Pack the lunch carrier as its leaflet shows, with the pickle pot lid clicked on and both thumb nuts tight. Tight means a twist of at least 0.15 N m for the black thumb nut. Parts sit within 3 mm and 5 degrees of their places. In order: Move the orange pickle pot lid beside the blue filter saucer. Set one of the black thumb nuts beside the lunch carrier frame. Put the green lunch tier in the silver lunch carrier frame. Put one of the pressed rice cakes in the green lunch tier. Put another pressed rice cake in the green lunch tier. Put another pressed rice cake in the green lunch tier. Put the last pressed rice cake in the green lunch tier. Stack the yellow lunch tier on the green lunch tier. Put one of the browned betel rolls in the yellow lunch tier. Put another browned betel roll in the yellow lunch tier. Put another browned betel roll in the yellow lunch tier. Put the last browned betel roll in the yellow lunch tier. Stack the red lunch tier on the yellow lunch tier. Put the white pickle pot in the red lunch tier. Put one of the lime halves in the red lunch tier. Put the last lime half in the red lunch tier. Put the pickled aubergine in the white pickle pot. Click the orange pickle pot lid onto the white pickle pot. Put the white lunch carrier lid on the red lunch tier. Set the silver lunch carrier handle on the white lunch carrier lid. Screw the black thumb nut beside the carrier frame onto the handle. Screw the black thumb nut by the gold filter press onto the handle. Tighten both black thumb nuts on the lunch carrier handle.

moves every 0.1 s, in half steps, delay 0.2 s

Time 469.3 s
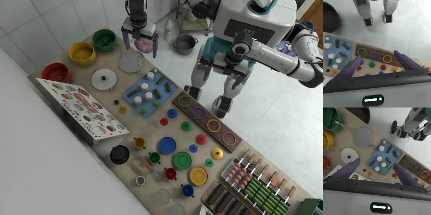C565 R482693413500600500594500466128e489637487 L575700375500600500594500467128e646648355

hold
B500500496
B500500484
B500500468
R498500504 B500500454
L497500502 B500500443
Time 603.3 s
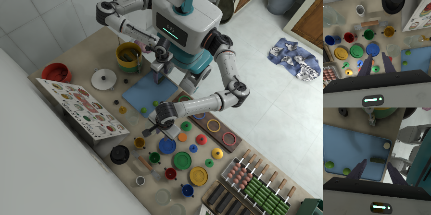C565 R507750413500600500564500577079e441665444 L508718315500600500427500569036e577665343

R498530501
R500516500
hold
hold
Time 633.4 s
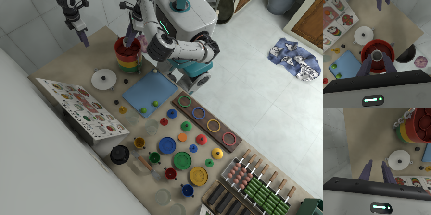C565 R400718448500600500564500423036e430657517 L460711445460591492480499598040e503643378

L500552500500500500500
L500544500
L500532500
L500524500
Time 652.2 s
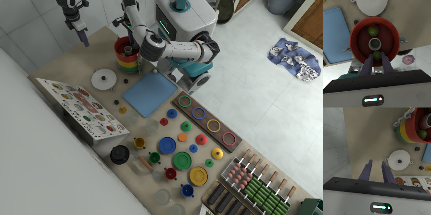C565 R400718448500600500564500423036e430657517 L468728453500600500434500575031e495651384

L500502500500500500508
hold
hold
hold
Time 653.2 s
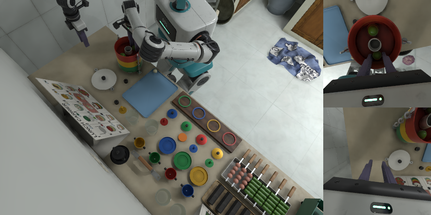C565 R400718448500600500564500423036e430657517 L468730453500600500434500575039e495651384

L507422496
L514418488500502500500
L541446468500506500500
L570480447499508498500e544482440
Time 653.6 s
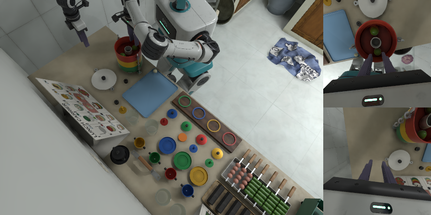C565 R400718448500600500564500423036e430657517 L470714452500600500434500575036e499645382

L582504439499510498500
L580518440499510498500
L574540444501510497500
L565562453501510497500
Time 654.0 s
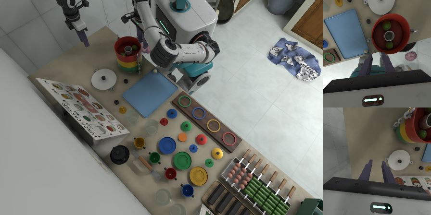C565 R400718448500600500564500423036e430657517 L486713439499600500440500580036e509643368

L550582463499510498500
L536592474499510498500
L522594486499510498500
L512590492500508500500
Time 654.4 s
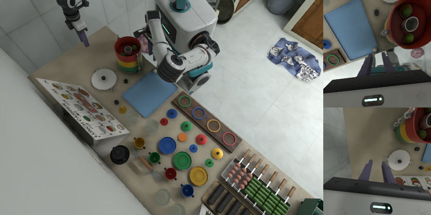C565 R400718448500600500564500423036e430657517 L497730431500600500446500584036e513651358

L505574497500506500500
L502552499
L500526500
hold
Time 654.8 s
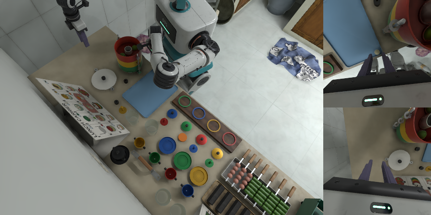C565 R400718448500600500564500423036e430657517 L499746430500600500450500587036e508659358

hold
hold
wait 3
L500518500
L502536499
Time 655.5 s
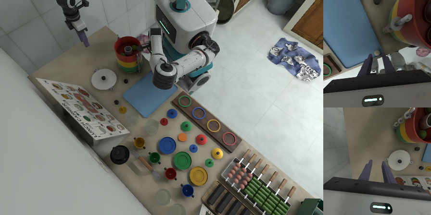C565 R400718448500600500564500423036e430657517 L499747430500600500450500587036e508660358

L502536499
L500526500
L500514500
hold
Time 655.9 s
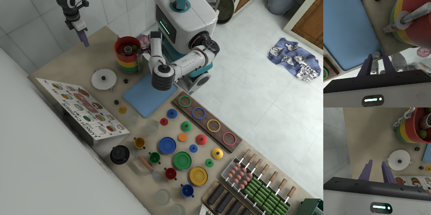C565 R400718448500600500564500423036e430657517 L499754429500600500450500587036e506664358

L500500500
L500500500500500500484
hold
hold
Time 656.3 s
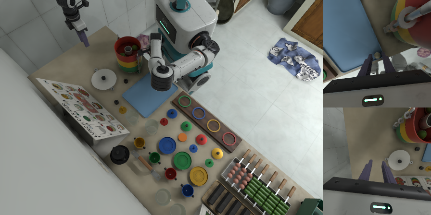C565 R400718448500600500564500423036e430657517 L499755429500600500450500587036e505664358

hold
hold
hold
L498472501e509478496
L498442501e520460494
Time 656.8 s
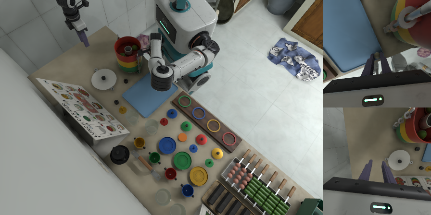C565 R400718448500600500564500423036e430657517 L499755429500600500450500587021e505664358

L496418501
L491404504500500500500
L483398507
L475400509500498500500
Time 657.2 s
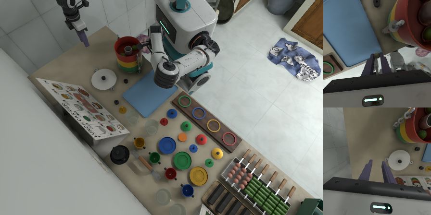C565 R400718448500600500564500423036e430657517 L498738430500600500450500586022e511655358

L464404514
L453410519
L437420525
L424434531
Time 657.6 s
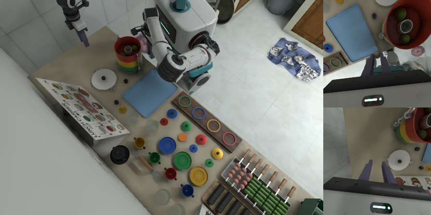C565 R400718448500600500564500423036e430657517 L490716433499600500449500586021e513646361

L412454534500498500500
L406472536
L406492536500498500500
L416510532
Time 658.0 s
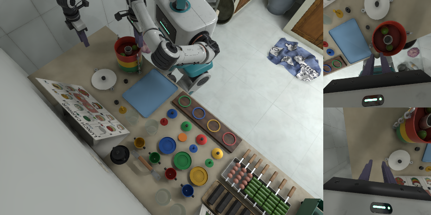C565 R400718448500600500564500423036e430657517 L472705440500600500448500586021e505644373

L447528521
L478540507
L494528502
hold
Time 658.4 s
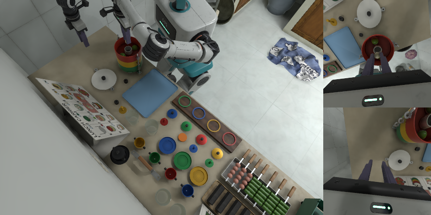C565 R400718448500600500564500423036e430657517 L460710445501600500448501585021e498647381

L500502500
hold
hold
hold
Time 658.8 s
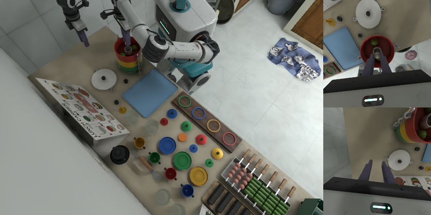C565 R400718448500600500564500423036e430657517 L460711445500600500448500585021e498648380

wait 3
L498522501
L498544501
L499546503
L500538500
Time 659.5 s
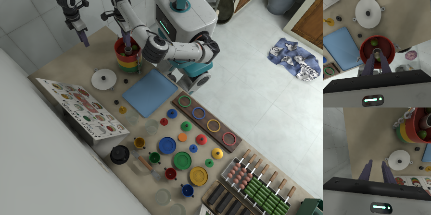C565 R400718448500600500564500423036e430657517 L460716445500600500448500585021e497650380

L500530500
L500522500
hold
L500502500500500500508
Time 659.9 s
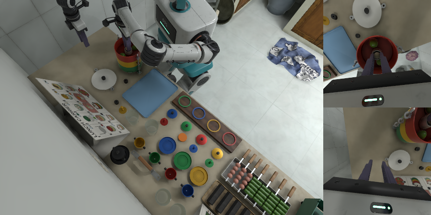C565 R400718448500600500564500423036e430657517 L459723445500600500448500585021e496653379

hold
L500500500
hold
hold
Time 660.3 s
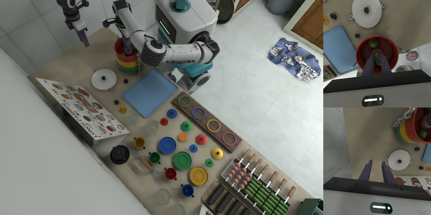C565 R400718448500600500564500423036e430657517 L459723445500600500448500585030e496653379

hold
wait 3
L500472500
L502442496500500500532
L515432476
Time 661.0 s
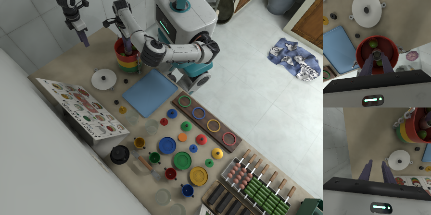C565 R400718448500600500564500423036e430657517 L460721445500600500448500585029e497652380

L531438453
L545456430
L553478417
L557490412
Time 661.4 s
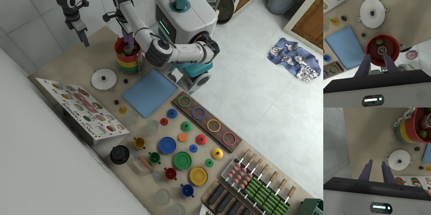C565 R400718448500600500564500423036e430657517 L466708435500600500448500585062e505646371

L558496409e572506424
L559500408
L559502408499502498500
L558502409
